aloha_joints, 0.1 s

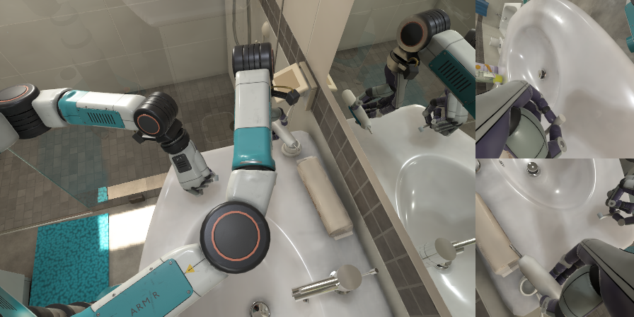R joints 93 30 -79 60 -105 102 51, 669 -277 1026, 58 -36 -73, -72 21 -67, 24, tips 15 27 122, 21 66 123, 4 66 123, -12 63 120, -28 63 108. L joints 78 9 -77 84 91 -69 -79, 491 -166 949, 41 -20 -89, 74 65 20, 0, tips 17 -38 104, 19 -56 103, 7 -32 71, -8 -28 66, -17 -31 57. Torso joints 394. Camera 264 -408 1633, 41 25 -88, 51 -86 -1
[1.369, 0.155, -1.343, 1.465, 1.587, -1.203, -1.382, 0.00, 0.017, -0.038, 0.104, 0.019, -0.056, 0.103, 0.007, -0.032, 0.071, -0.008, -0.028, 0.066, -0.017, -0.031, 0.057, 1.617, 0.529, -1.380, 1.051, -1.837, 1.774, 0.885, 0.26, 0.015, 0.027, 0.122, 0.021, 0.066, 0.123, 0.004, 0.066, 0.123, -0.012, 0.063, 0.120, -0.028, 0.063, 0.108, 0.394]

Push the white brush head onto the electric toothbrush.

[1.377, 0.228, -1.372, 1.641, 1.481, -1.168, -1.359, 0.00, 0.018, -0.044, 0.100, 0.020, -0.051, 0.100, 0.007, -0.033, 0.070, -0.008, -0.029, 0.063, -0.016, -0.031, 0.058, 1.618, 0.527, -1.380, 1.047, -1.838, 1.773, 0.883, 0.10, 0.017, 0.038, 0.119, 0.020, 0.059, 0.121, 0.005, 0.062, 0.122, -0.012, 0.062, 0.120, -0.028, 0.063, 0.108, 0.394]
